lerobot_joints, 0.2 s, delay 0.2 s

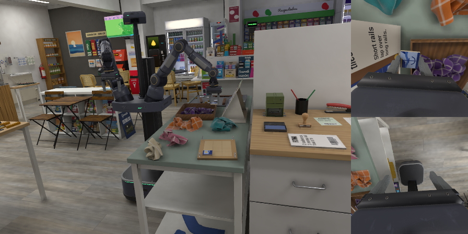R joints -46 35 -18 83 -7 74 33, 446 5 306, 0 0 -100, 0 -100 0, 110. L joints 69 22 -20 90 8 49 -91, 107 658 133, 0 0 -100, -1 -100 0, 49. Torso joints 558. Base. Camera 1902 970 576, -90 -32 -28, -31 95 -8
{"right_j1.pos": -46.5, "right_j2.pos": 35.4, "right_j3.pos": -17.8, "right_j4.pos": 82.7, "right_j5.pos": -7.2, "right_j6.pos": 73.8, "right_j7.pos": 33.5, "right_grip.pos": 100, "left_j1.pos": 68.8, "left_j2.pos": 22.2, "left_j3.pos": -20.0, "left_j4.pos": 90.1, "left_j5.pos": 8.3, "left_j6.pos": 49.0, "left_j7.pos": -90.8, "left_grip.pos": 44, "t1.pos": 558.1, "forward.pos": 0.0, "left.pos": 0.0, "turn_left.pos": 0.0}

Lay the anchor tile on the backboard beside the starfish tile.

{"right_j1.pos": -46.5, "right_j2.pos": 35.4, "right_j3.pos": -17.8, "right_j4.pos": 82.8, "right_j5.pos": -7.2, "right_j6.pos": 73.8, "right_j7.pos": 33.5, "right_grip.pos": 100, "left_j1.pos": 68.8, "left_j2.pos": 22.2, "left_j3.pos": -20.0, "left_j4.pos": 90.1, "left_j5.pos": 8.3, "left_j6.pos": 49.0, "left_j7.pos": -90.9, "left_grip.pos": 39, "t1.pos": 558.1, "forward.pos": 129.3, "left.pos": 1.8, "turn_left.pos": 0.1}
